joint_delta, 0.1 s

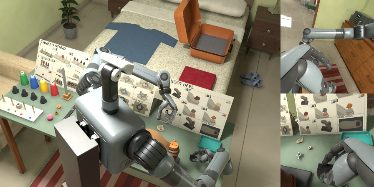R joints 24 37 -33 68 101 -58 -16, 526 -152 87, -45 61 -65, 86 50 -13, 9, tips 15 29 124, 25 64 125, 6 44 64, -13 42 57. L joints 61 62 -75 103 -44 58 167, 375 -1 373, -76 -25 -60, -43 88 17, 18, tips 17 -23 123, 26 -70 125, 6 -44 75, -13 -41 67. Torso joints 829. Base. Camera -402 -667 1498, 49 54 -69, 78 -63 6

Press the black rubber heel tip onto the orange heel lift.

R581476492430521388460491t503514496i499486495m500501499r500500499 L500501500502500499500501t500500500i500500500m500500500r500500500 B500500500
